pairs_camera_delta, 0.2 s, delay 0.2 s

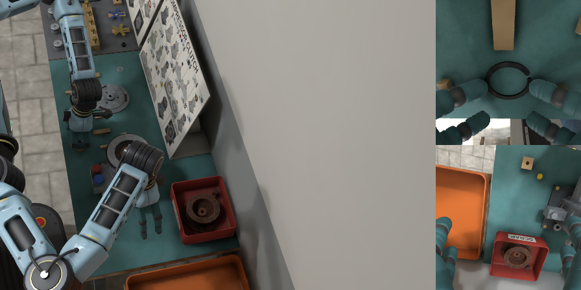R -185 151 1465, -14 55 82, -43 -78 45, 112, tips 18 -67 130, 19 68 130, -19 68 130, -19 -68 130. L -427 -22 1830, -32 57 76, 27 82 -51, 36, tips 19 26 110, 19 -26 110, -19 -26 111, -19 26 110. Base. Camera 1553, 13 -55 -82

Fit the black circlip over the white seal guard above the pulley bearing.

R: position x=+0 y=+0 z=+0 grip=-19 thumb thumb_x=+0 thumb_y=+14 thumb_z=+0 index index_x=+0 index_y=-13 index_z=+1 middle middle_x=+0 middle_y=-14 middle_z=+1 ring ring_x=+0 ring_y=+13 ring_z=+1 | L: position x=-1 y=+1 z=+1 rotation rx=+0.2 ry=-0.9 rz=+0.1 grip=-6 thumb thumb_x=-1 thumb_y=-3 thumb_z=-1 index index_x=+0 index_y=+3 index_z=-1 middle middle_x=+0 middle_y=+8 middle_z=-2 ring ring_x=+0 ring_y=-4 ring_z=-1 | base forward=+0 left=+0 turn_left=+0.0
